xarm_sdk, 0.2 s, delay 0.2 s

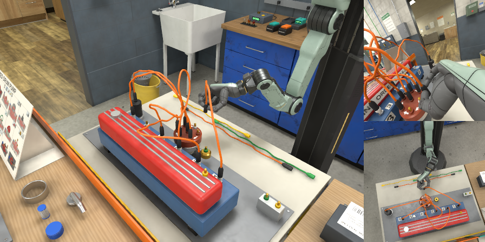R 657 124 994, 72 39 -57, 50 -87 4, 2, tips 20 41 128, 25 71 132, 8 54 75, -14 52 67. Base. Camera 982 1008 1618, -20 -78 -59, -97 25 -1
arm.set_servo_cartesian([656.5, 123.5, 993.8, 176.3, -55.0, 33.1])
arm.set_gripper_position(15)
arm.move_thumb(20.0, 41.4, 128.0)
arm.move_index(24.8, 70.8, 131.7)
arm.move_middle(8.1, 54.3, 74.9)
arm.move_ring(-13.7, 52.2, 66.8)
base.move(0.0, 0.0, 0.0)

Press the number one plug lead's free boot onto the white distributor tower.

arm.set_servo_cartesian([706.0, 138.6, 988.3, 180.0, -58.6, 28.6])
arm.set_gripper_position(0)
arm.move_thumb(27.0, 65.4, 114.0)
arm.move_index(29.8, 45.3, 113.2)
arm.move_middle(8.1, 54.3, 74.6)
arm.move_ring(-13.6, 52.2, 66.7)
